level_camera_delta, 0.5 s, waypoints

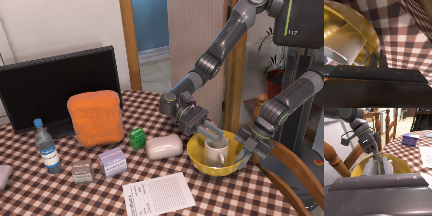R 142 633 786, 75 24 -62, -64 0 -77, 25. L 205 709 722, -48 87 -14, 72 30 -62, 4. Camera 761, -4 55 84, 100 6 0

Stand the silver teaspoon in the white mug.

R441444548 L499502497499500500528
